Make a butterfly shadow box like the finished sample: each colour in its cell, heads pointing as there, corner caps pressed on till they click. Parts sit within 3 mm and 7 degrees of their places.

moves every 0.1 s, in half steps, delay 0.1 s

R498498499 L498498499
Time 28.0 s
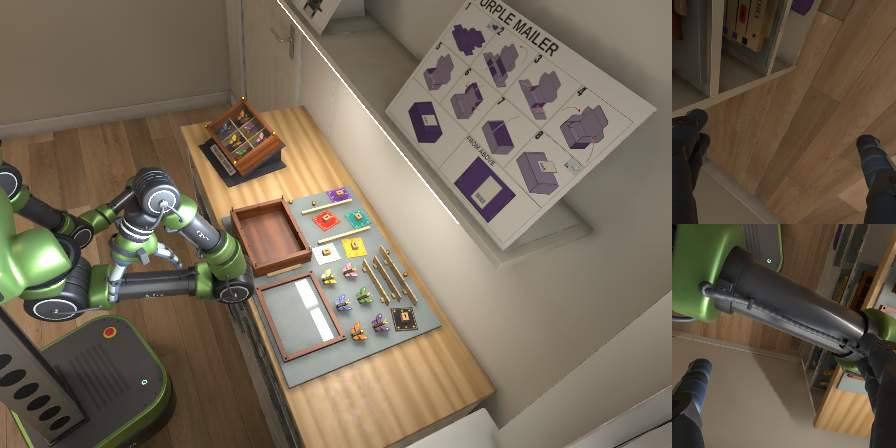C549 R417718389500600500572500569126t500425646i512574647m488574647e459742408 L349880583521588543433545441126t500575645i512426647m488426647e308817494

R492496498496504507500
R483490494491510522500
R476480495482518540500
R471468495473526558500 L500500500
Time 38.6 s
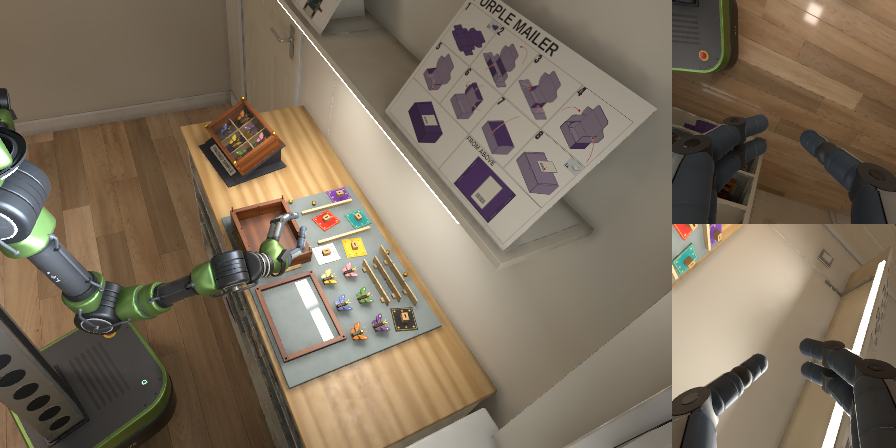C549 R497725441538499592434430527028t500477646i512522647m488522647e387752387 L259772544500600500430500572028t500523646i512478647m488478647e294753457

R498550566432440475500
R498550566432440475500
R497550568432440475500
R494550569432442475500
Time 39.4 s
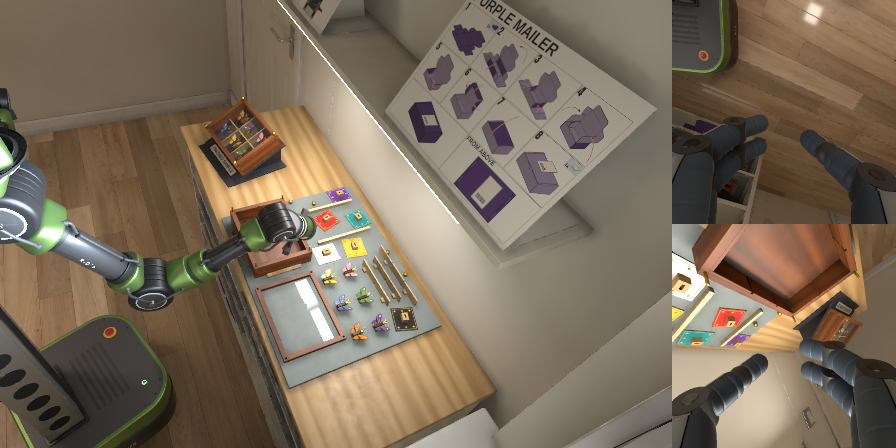C549 R495744464486567573405471508028t500477646i512522647m488522647e413741400 L259772544500600500430500572028t500523646i512478647m488478647e295753457

R493554572435442469500
R493554572435442469500
R493554572437442468500
R490552569441444470500
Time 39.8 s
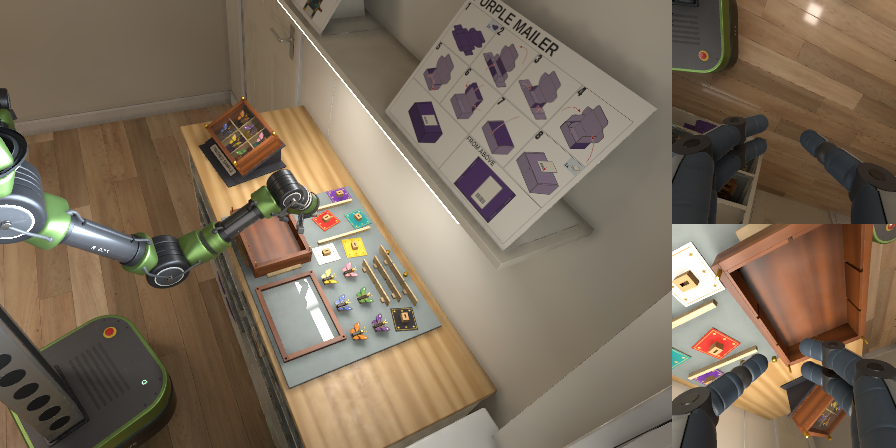C549 R494755476481591536403486482028t500477646i512522647m488522647e418734413 L259772544500600500430500572028t500523646i512478647m488478647e295753457

R491546558450454475500
R492536543462466481500
R497522523478480487500
R497510510
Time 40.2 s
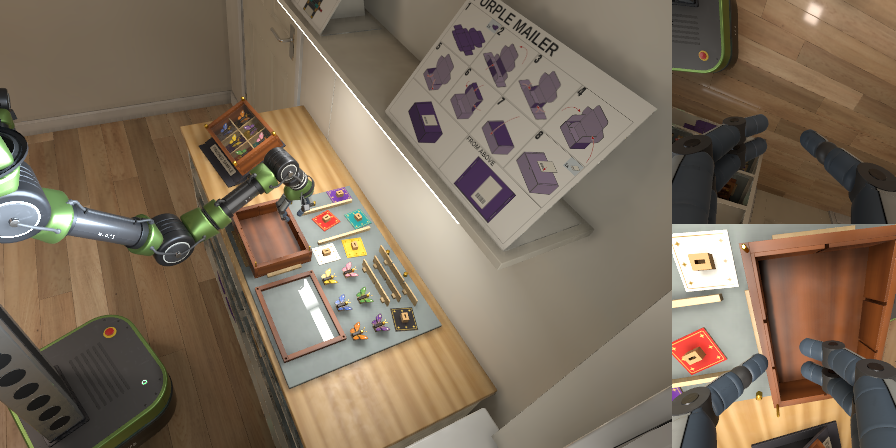C549 R493763485489599501410491458028t500477646i512522647m488522647e418729425 L259772544500600500430500572028t500523646i512478647m488478647e295753457

hold
hold
hold
hold
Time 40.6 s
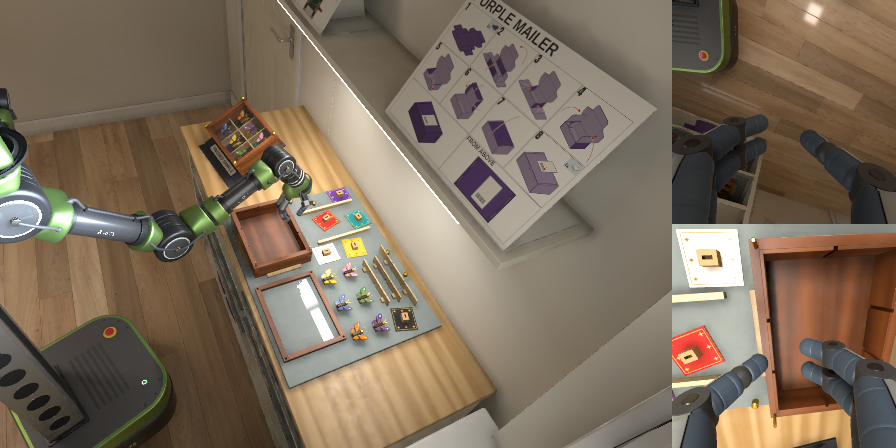C549 R493764487493600496411492455028t500477646i512522647m488522647e417728427 L259772544500600500430500572028t500523646i512478647m488478647e295753457

hold
hold
R502498496 L497500496
hold
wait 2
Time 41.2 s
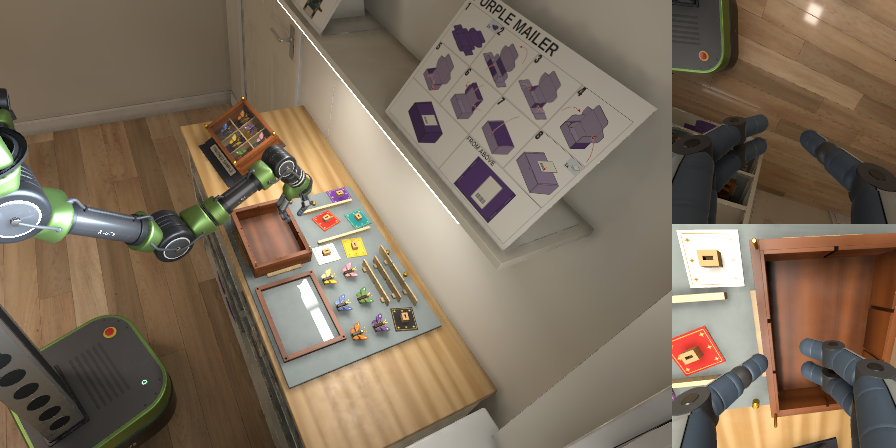C549 R493764486493600496411492455028t500477646i512522647m488522647e417728427 L258772544500600500430500572028t500523646i512478647m488478647e295753456

hold
B502498498
B508493493
L501498498 B517484485
R505504498 B526475478
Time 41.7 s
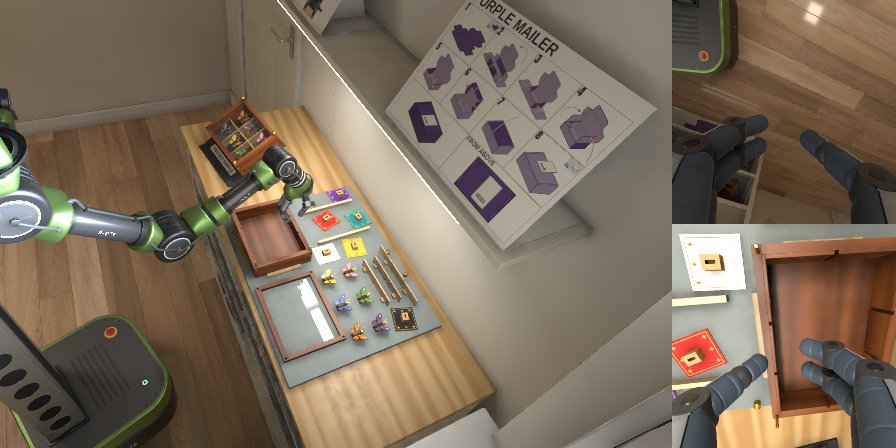C549 R495764485493600496411492456028t500477646i512522647m488522647e419728426 L260773544500600500431500572028t500523646i512478647m488478647e297753457

B533468471
B539462465
B544457460
B547454458
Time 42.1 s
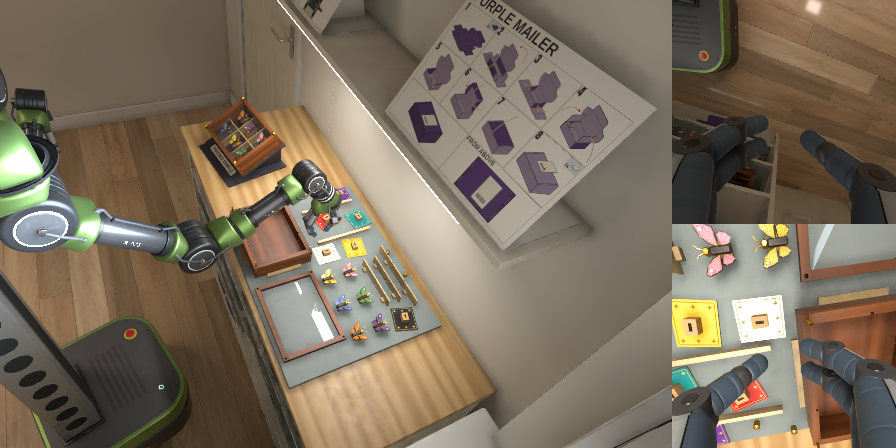C549 R519765470492600497407492463028t500477646i512522647m488522647e438728417 L290772548500600500437500578029t500523646i512478647m488478647e318753458

B548453457
B547453458
B544455460
B541460463
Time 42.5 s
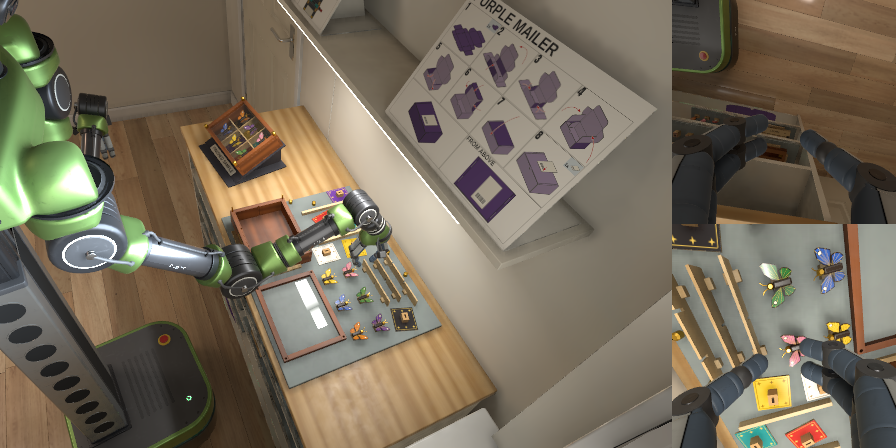C549 R553765444492600498404492475028t500477646i512522647m488522647e466728401 L335772549500600500447500585028t500523646i512478647m488478647e352753456

B536466467
B529472473
B521479481
B512488489
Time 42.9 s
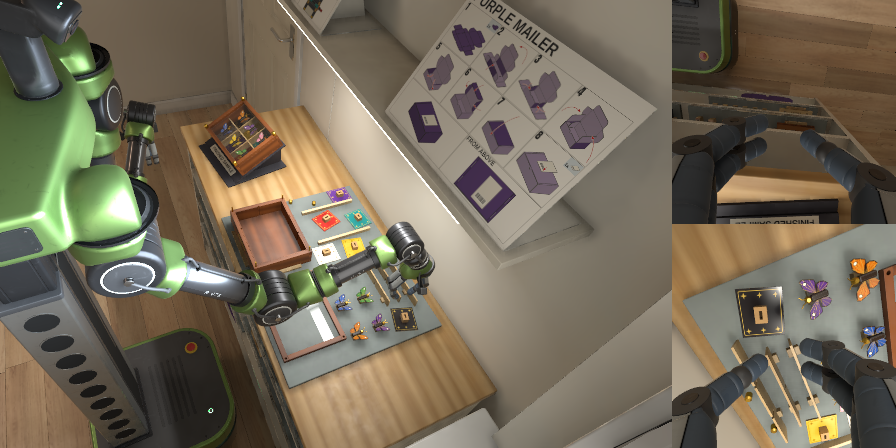C549 R577765419492600499402492484028t500477646i512522647m488522647e486729386 L371772546499600500456499590029t500523646i512478647m488478647e378753452

hold
hold
hold
hold
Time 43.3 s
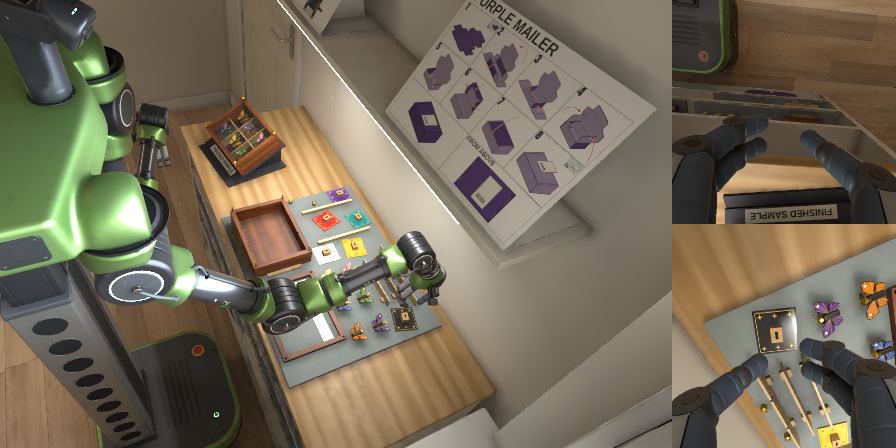C549 R581764414492600499401492486028t500477646i512522647m488522647e489729382 L377772545500600500458500591029t500523646i512478647m488478647e383753451

hold
hold
hold
hold
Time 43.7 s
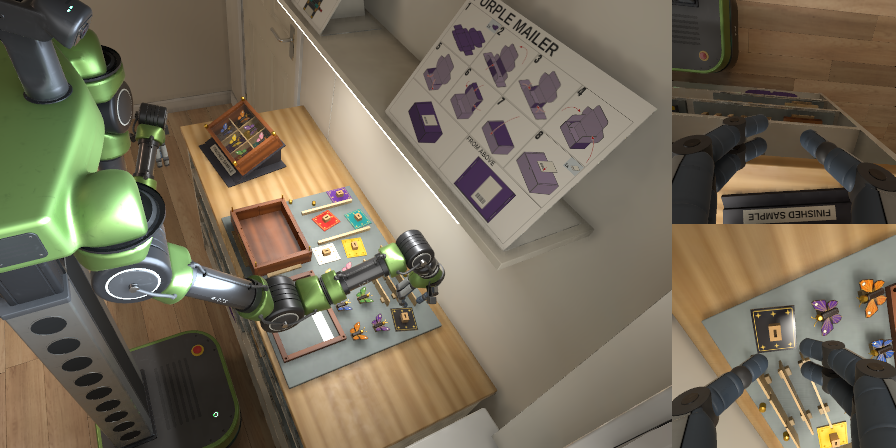C549 R581765415492600499401492486028t500477646i512522647m488522647e489728383 L377772545500600500458500591029t500523646i512478647m488478647e383753451

hold
hold
hold
hold
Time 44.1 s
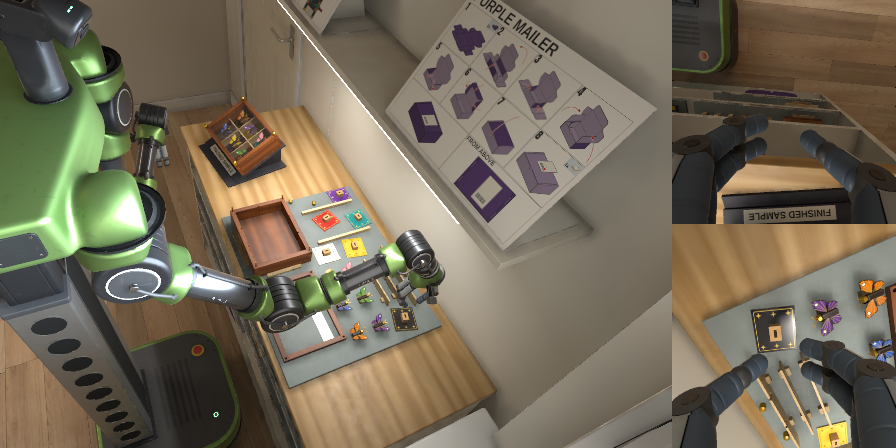C549 R580765415492600499401492486028t500477646i512522647m488522647e489728383 L377772545500600500458500591029t500523646i512478647m488478647e383753451

R500518500
R501538503
R504562506500502500500
R505576507
R505572507
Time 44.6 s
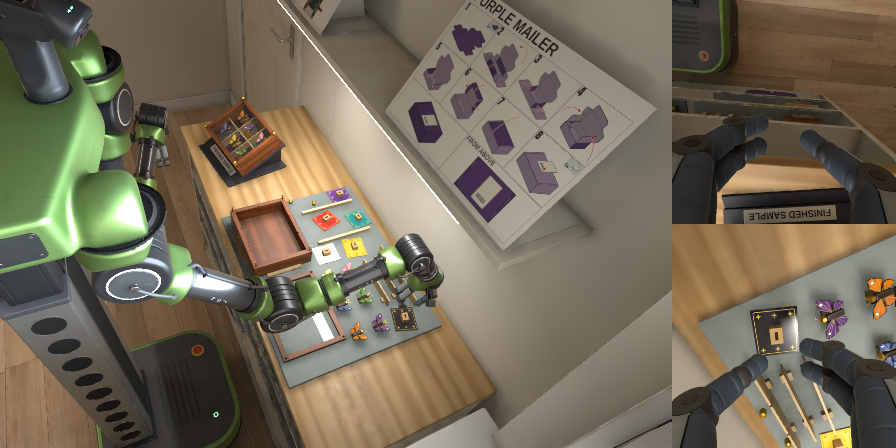C549 R581770415492600499401492486028t500477646i512522647m488522647e489729383 L377772545500600500458500591029t500523646i512478647m488478647e383753451

R502558505
R501532503500500500500
hold
hold
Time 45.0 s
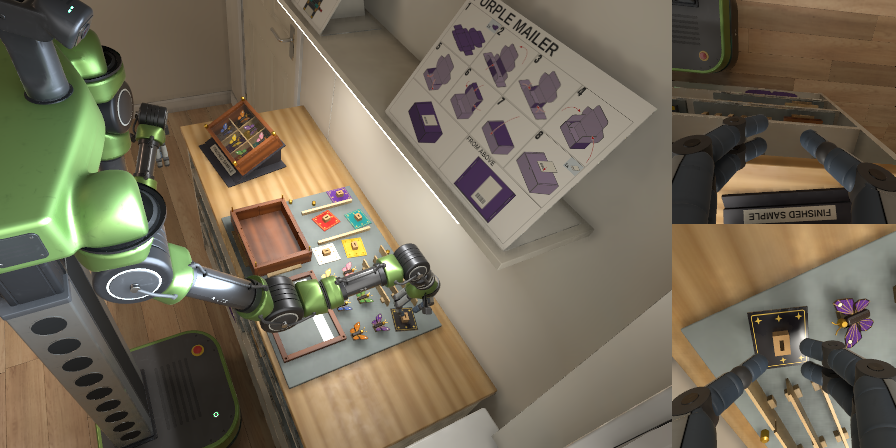C549 R582780416491600499401491487028t500477646i512522647m488522647e489729383 L377772545500600500458500591029t500523646i512478647m488478647e383753451

hold
R498512499
R498526499
R496536498
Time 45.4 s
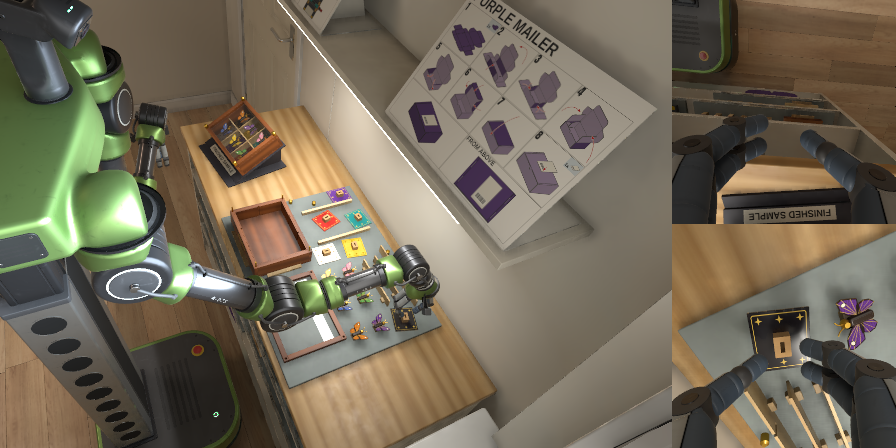C549 R582782416491600499401491487028t500477646i512522647m488522647e489729383 L377772545500600500458500591029t500523646i512478647m488478647e383753451

R498536499
R498532499
R498526499
R498516499
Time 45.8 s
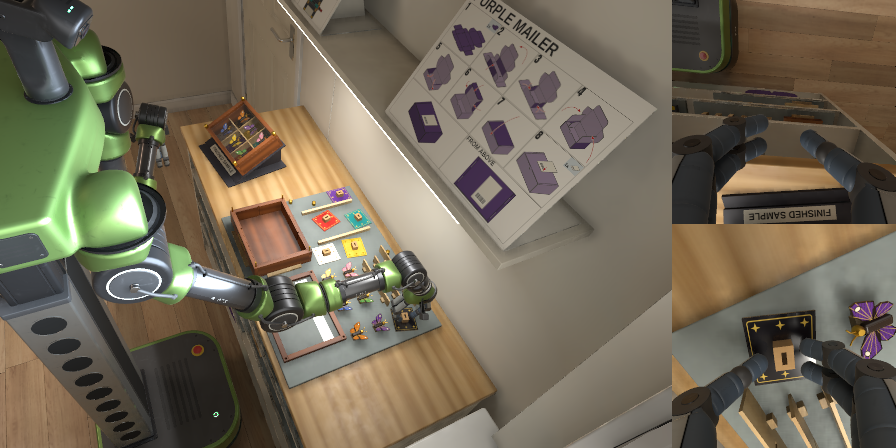C549 R582788416491600499401491487028t500477646i512522647m488522647e489729383 L377772545500600500458500591029t500523646i512478647m488478647e383753451

R498508499
hold
hold
Rt500504500i500495500m500495500
Rt500505500
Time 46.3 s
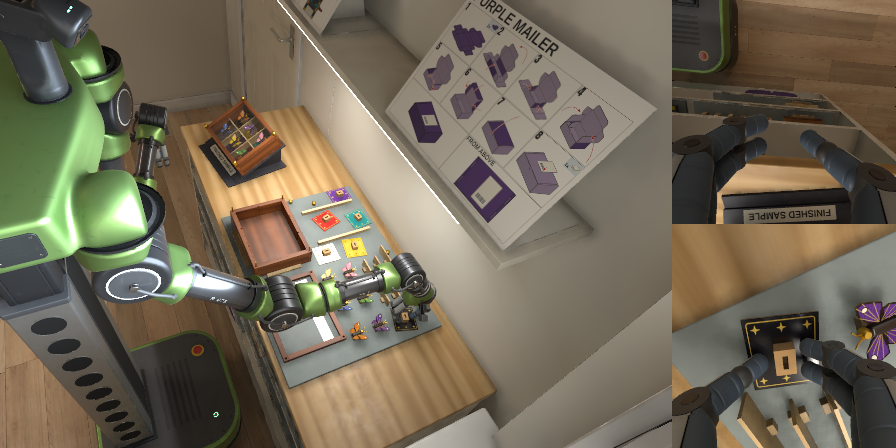C549 R582789417492600499401492487028t500477645i512522647m488522647e489729383 L377772545500600500458500591029t500523646i512478647m488478647e383753451

Ri500494500m500494500
Rt500505500i500494500m500494500
Rt500504500i500499499m500499499
Rt500504500i500500499m500500499
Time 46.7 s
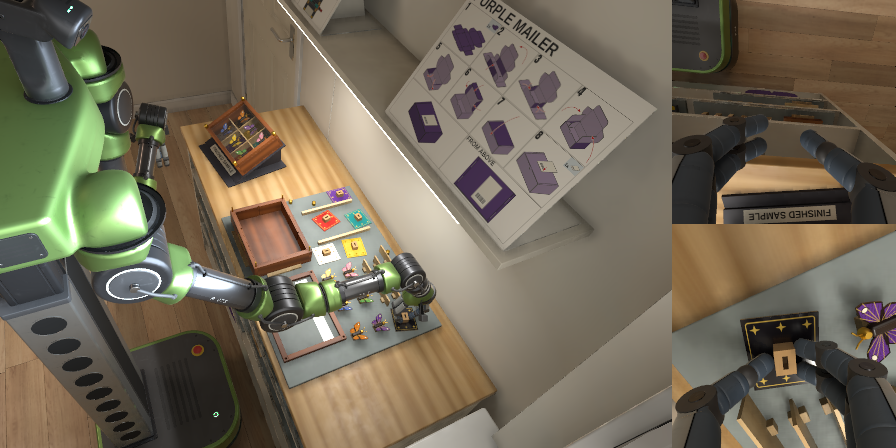C549 R582789417492600499401492487016t500483645i512516647m488516647e489729383 L377772545500600500458500591029t500523646i512478647m488478647e383753451

Rt500502499i500496499m500496499
Rt500505498i500492498m500492498
R496500498t500508496i500489497m500489497
Rt500509496
R498498499
R498492499i500492497m500492497
R498480499
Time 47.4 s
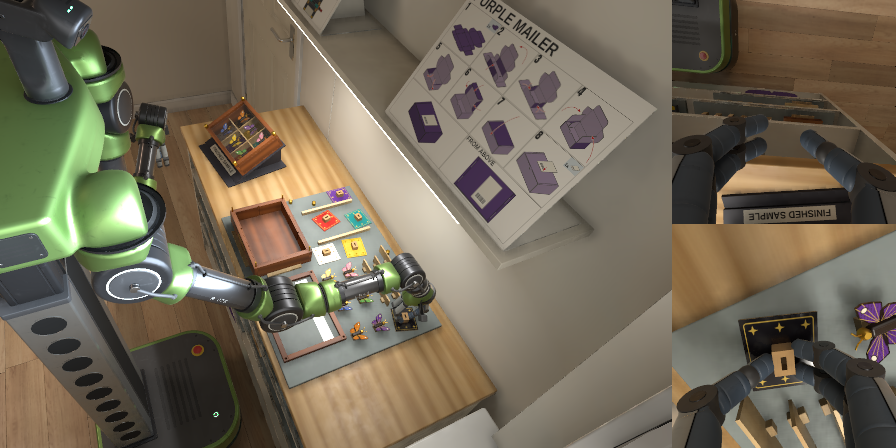C549 R582790417491600499401491487013t500484645i512515646m488515646e489729383 L377772545500600500458500591029t500523646i512478647m488478647e383753451

R498456499
R498434499500502500500
R491416504500510500500
R483408512500522500500
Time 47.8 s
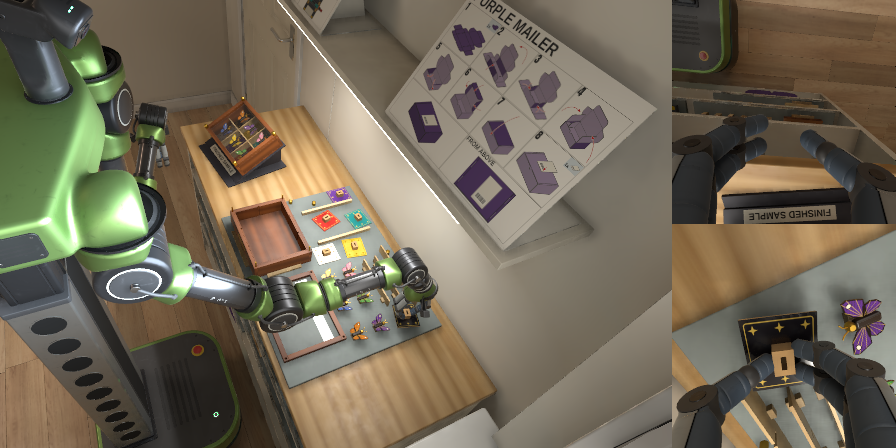C549 R582782417491600499401491488013t500484645i512515646m488515646e489729383 L377772545500600500458500591029t500523646i512478647m488478647e383753451

R464414527500542500500
R446426540500564500500
R431442553500578500500
R426454557499586502500
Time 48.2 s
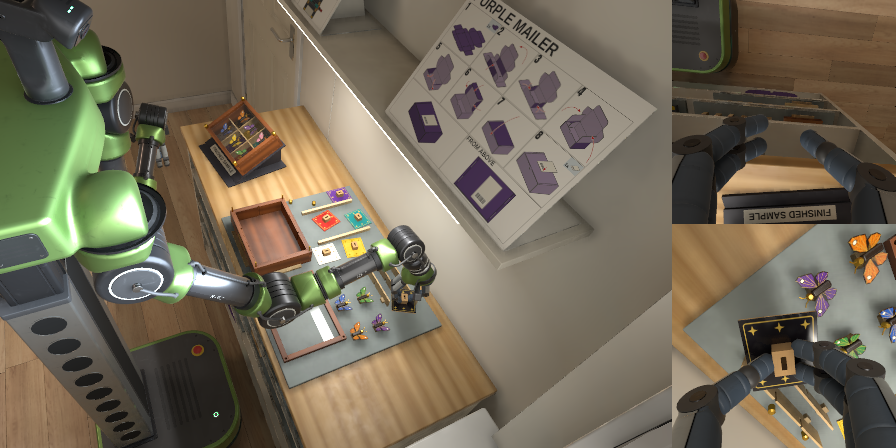C549 R576769421492600502401492513013t500484645i512515646m488515646e487729386 L377772545500600500458500591029t500523646i512478647m488478647e383753451

R424464558499590502500
R425472556499592502500
R425476556497592501500
R426480557501588498500
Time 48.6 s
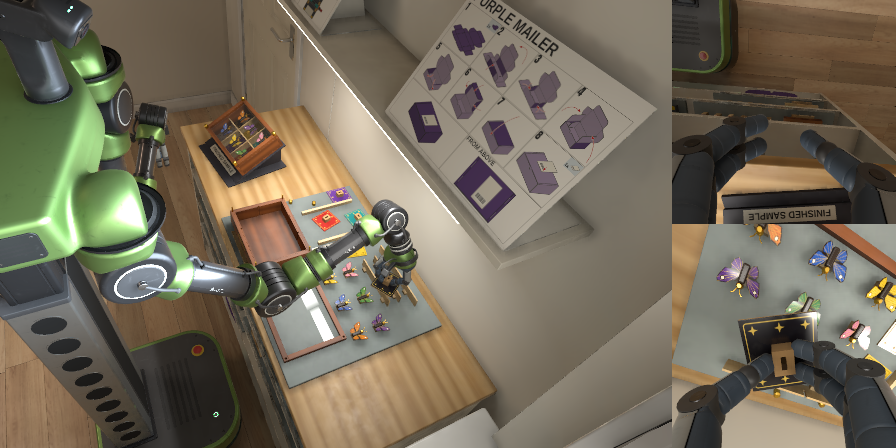C549 R563763431493600506421491560013t500484645i512515646m488515646e483729393 L377772545500600500458500591029t500523646i512478647m488478647e383753451

R425484556514578485500
R426486553530564468500
R424490549542556456500
R424492549551552456500
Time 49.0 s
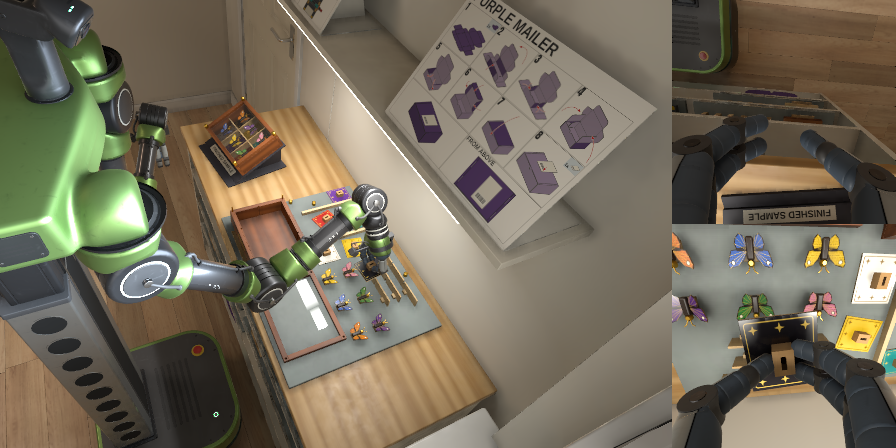C549 R551760441509598516453490588013t500484645i512515646m488515646e477732397 L377772545500600500458500591029t500523646i512478647m488478647e383753451

R424494549560554465500
R428496549565556477500
R432498546568556489500
R437498545568558498500
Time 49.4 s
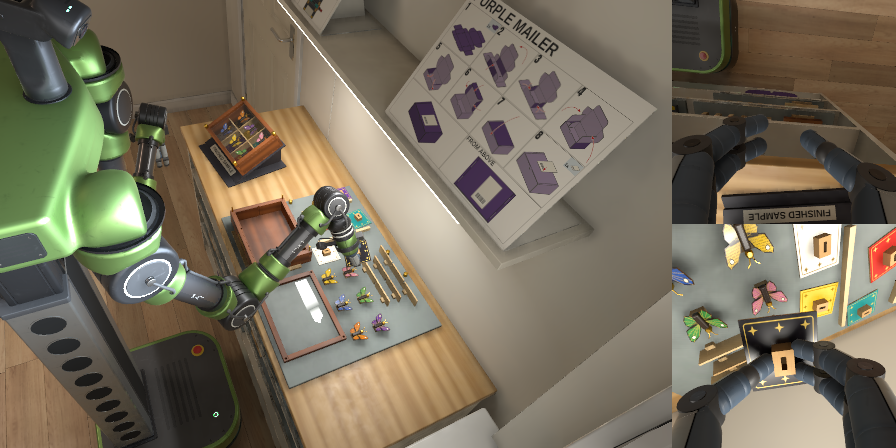C549 R540759450537584540478466591013t500484645i512515646m488515646e461743390 L377772545500600500458500591029t500523646i512478647m488478647e383753451

R442498540566558511500
R446498536564558519500
R452498534562558529500
R454500533558560536500
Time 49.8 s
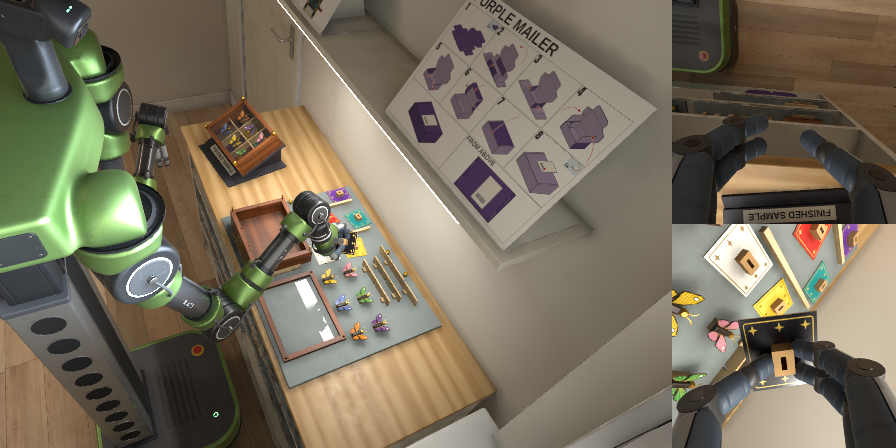C549 R530759458549568555509433574013t500484645i512515646m488515646e453747384 L377772545500600500458500591029t500523646i512478647m488478647e383753451

R457500532553560542500
R458500530548560547500
R458498530542560550500
R457498532537560555500
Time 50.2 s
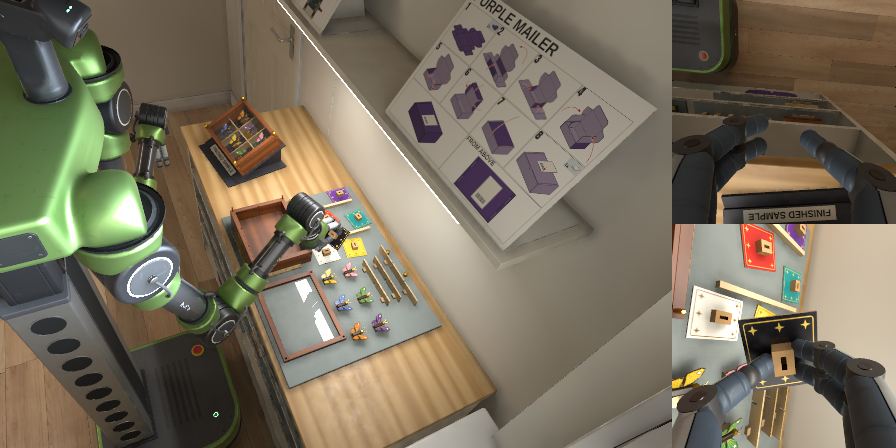C549 R523759464553563557548422541013t500484645i512515646m488515646e450748382 L377772545500600500458500591029t500523646i512478647m488478647e383753451

R456498534530560560500
R452500537524558564500
R451500540516558566500
R447500543506558568500
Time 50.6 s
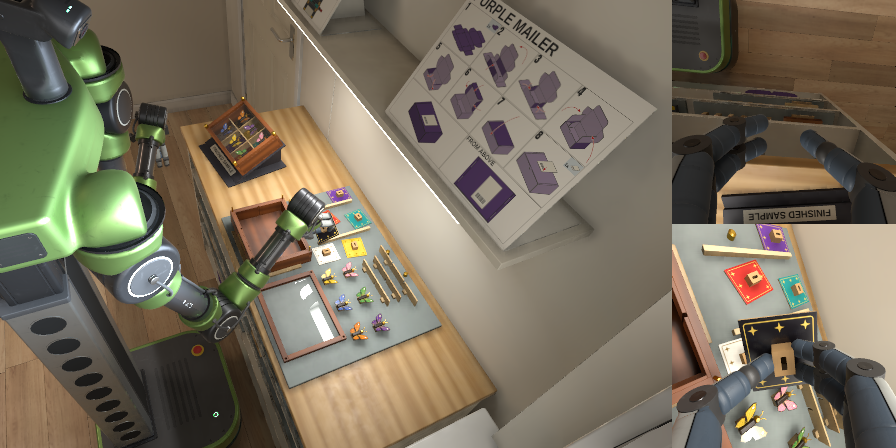C549 R515759470549571550580441506013t500484645i512515646m488515646e451748384 L377772545500600500458500591029t500523646i512478647m488478647e383753451

R444500548494558569500
R439502550484556568500
R434506556473554563500
R431508557462554557500
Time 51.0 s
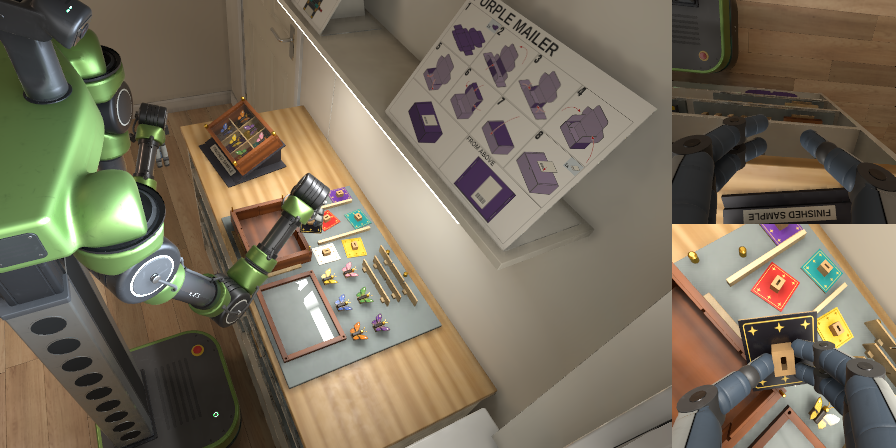C549 R506760478532589533594475477013t500484645i512515646m488515646e456744393 L377772545500600500458500591029t500523646i512478647m488478647e383753451

R429510561453554548500
R427512560451558540500
R426518559463568529500
R425524556481578515500
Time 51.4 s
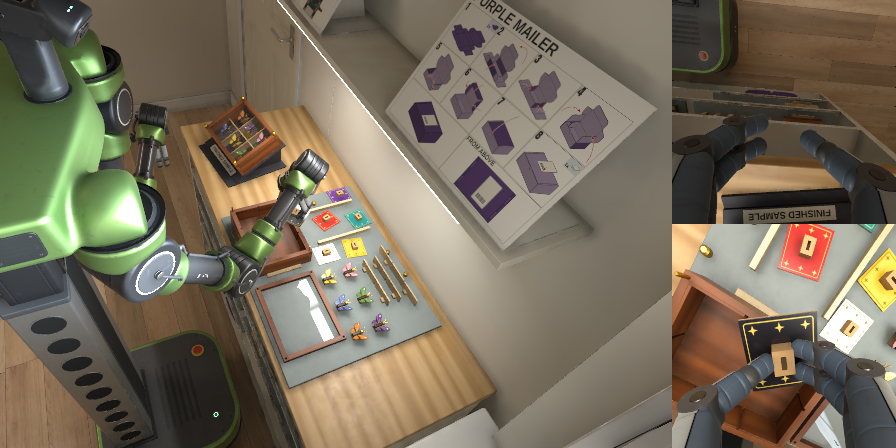C549 R493762488511599501587491451013t500484645i512515646m488515646e460735407 L377772545500600500458500591029t500523646i512478647m488478647e383753451

R426534554495584506500
R432542551500582500500
R447550538503564499500
R464550527503544499500
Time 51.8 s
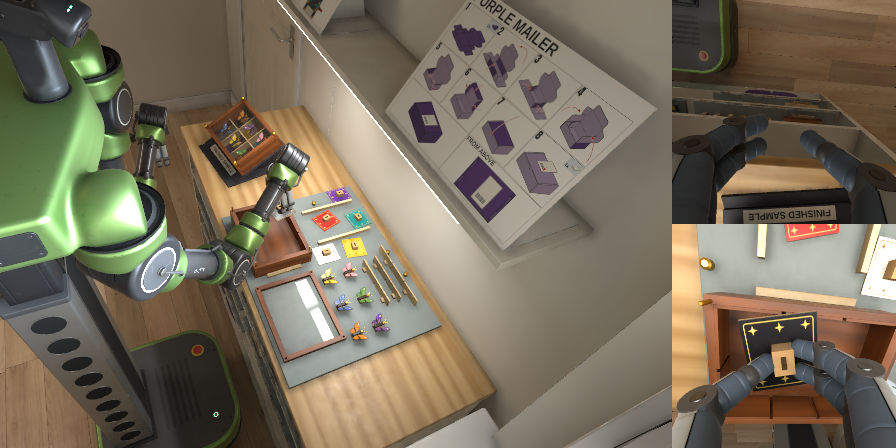C549 R481768497504600492556491418013t500484645i512515646m488515646e455734412 L377772545500600500458500591029t500523646i512478647m488478647e383753451

R480536512503524499500
hold
hold
hold
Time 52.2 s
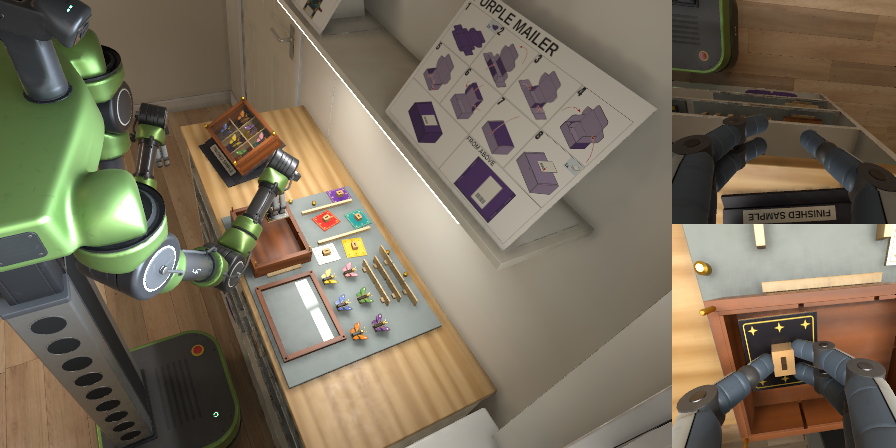C549 R478774500504600492543491410013t500484645i512515646m488515646e451736411 L377772545500600500458500591029t500523646i512478647m488478647e383753451

R499498497
hold
R501506498499500502500
R503518495496502503500
R505532494
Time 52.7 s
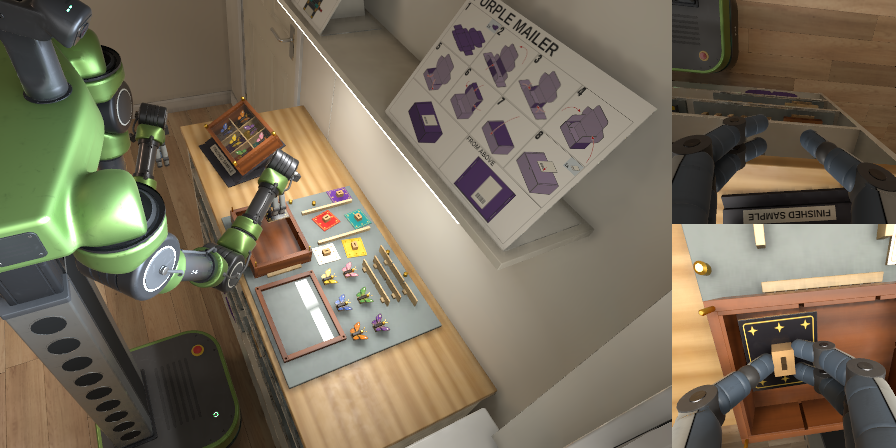C549 R478775500503600492543491410013t500484645i512515646m488515646e451736410 L377772545500600500458500591029t500523646i512478647m488478647e383753451

R504546493497502501500
R503552495
R499552497
R501544498
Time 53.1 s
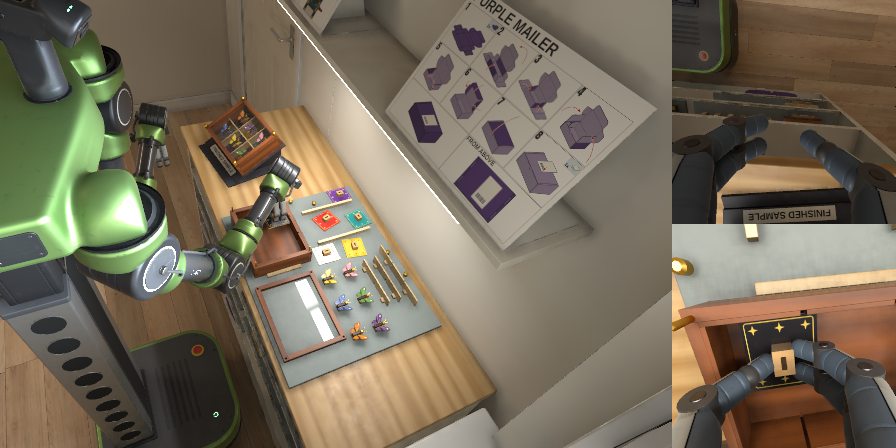C549 R479783499502599490542490410013t500484645i512515646m488515646e451736410 L377772545500600500458500591029t500523646i512478647m488478647e383753451

R501530498
R501518498
R501508498
hold
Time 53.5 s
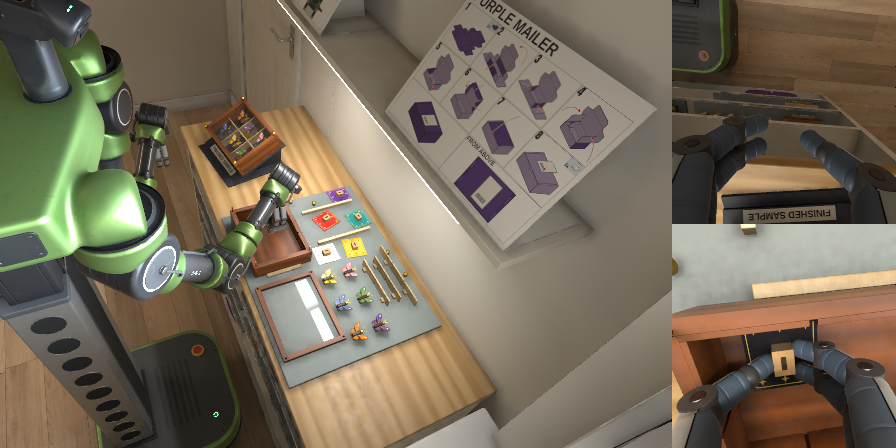C549 R479788499502599490542490410013t500484645i512515646m488515646e451736410 L377772545500600500458500591029t500523646i512478647m488478647e383753451

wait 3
Rt500507497i500494498m500494498
Rt500502499i500498499m500498499
Rt500499500i500501500m500501500
Rt500498500i500502500m500502500
Rt500497500i500503500m500503500
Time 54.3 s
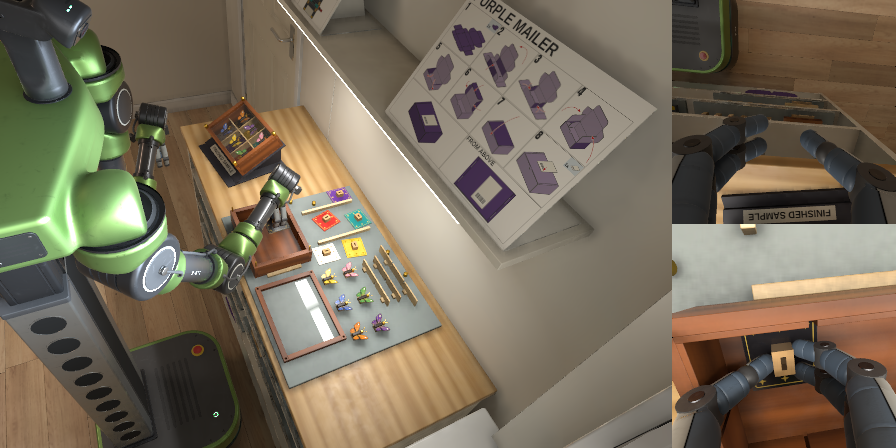C549 R479788499502600490542490410016t500483645i512516647m488516647e451736410 L377772545500600500458500591029t500523646i512478647m488478647e383753451

hold
Ri500502500
Rt500497500
R498498499502500501500
R498496499516500508500
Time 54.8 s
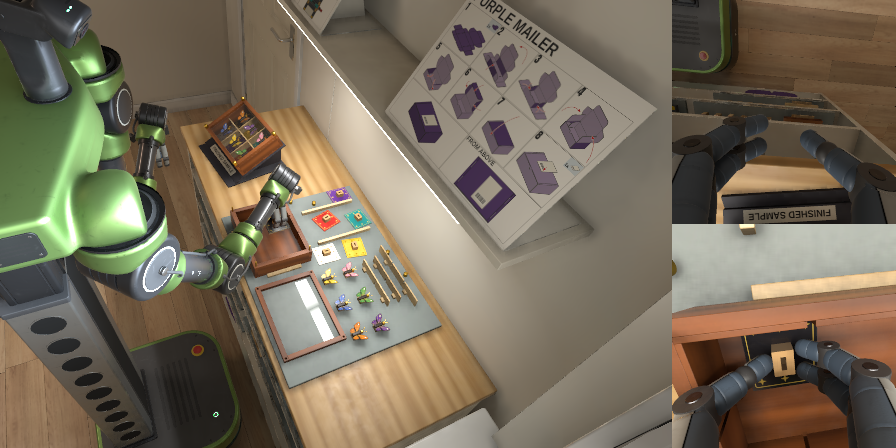C549 R479788499502600491542490410020t500482644i512518647m488518647e451736409 L377772545500600500458500591029t500523646i512478647m488478647e383753451

R498492499530502515500t500497501
R499492497544502520500
R501488498549502523500t500500501i500501500m500501500
R497490501551500523500
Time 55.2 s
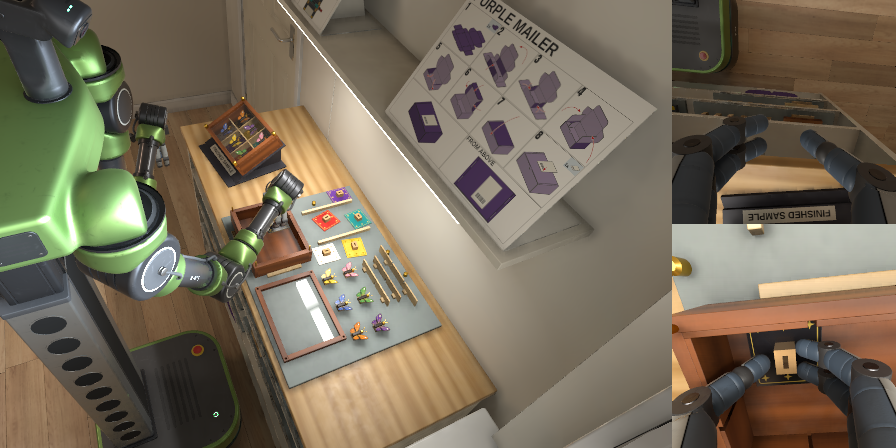C549 R479787500496600504542506409023t500479645i512519647m488518647e451740404 L377772545500600500458500591029t500523646i512478647m488478647e383753451

R497490505549502523500i500501500m500501500
R495494509537502516500m500501500
R494496513
R492498512507500504500
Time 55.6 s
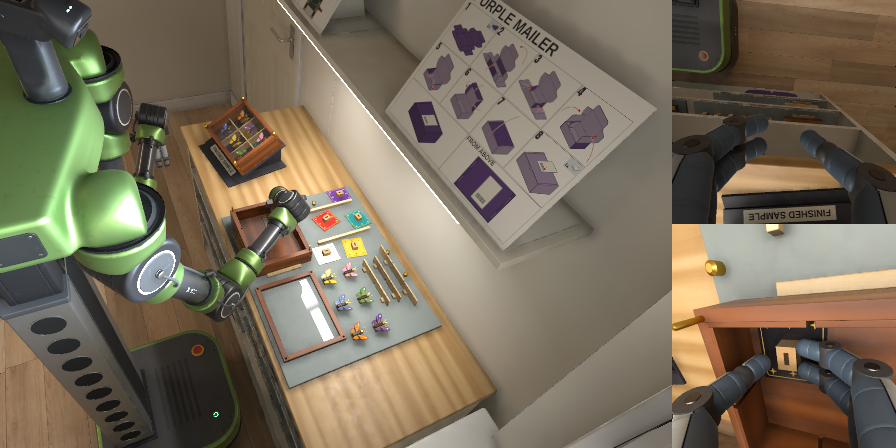C549 R478786502484594531539535415023t500479645i512520647m488520647e450744395 L377772545500600500458500591029t500523646i512478647m488478647e383753451

R494500508
R496500504
hold
hold
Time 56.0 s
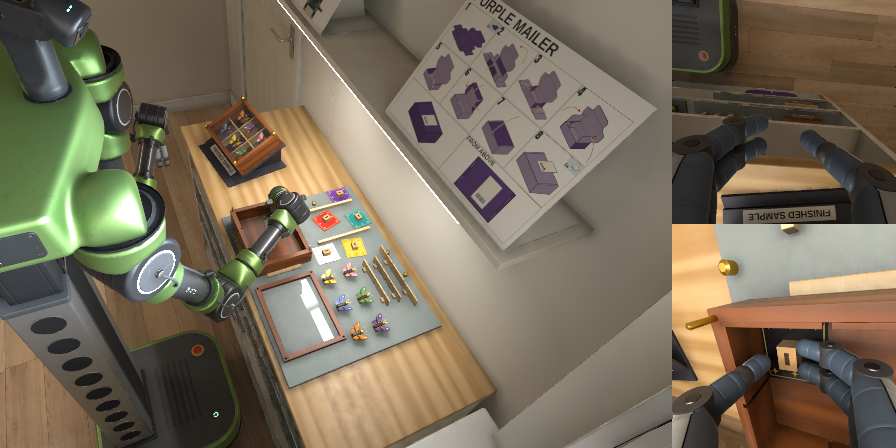C549 R477786504482592534538538416023t500479645i512520647m488520647e450744395 L377772545500600500458500591029t500523646i512478647m488478647e383753451

R499498497
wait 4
R500498496
hold
hold
hold
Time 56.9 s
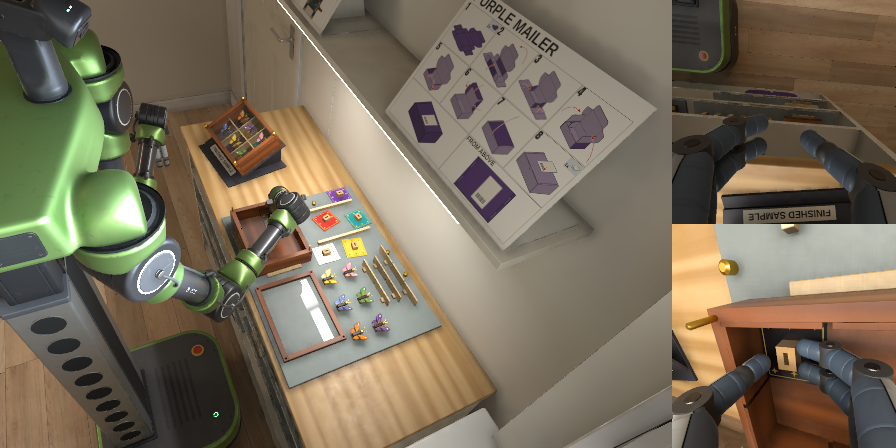C549 R477786504482592534538538416023t500479645i512520647m488520647e450744395 L377772545500600500458500591029t500523646i512478647m488478647e383753451

R501482494t500497500i500503500m500502500
R503466490
R509450487498500499500t500498500i500502500
R515444483496500498500
